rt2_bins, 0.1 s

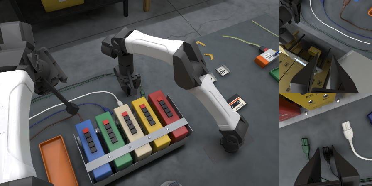R 416 -63 14, -11 0 -99, 10 99 -1, 33. L 412 182 228, 54 -22 -81, -8 95 -31, 36. Camera -19 162 767, 47 -29 -84, -46 -89 5

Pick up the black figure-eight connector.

0 128 128 128 128 128 128 160 128 128 128 128 128 128 132
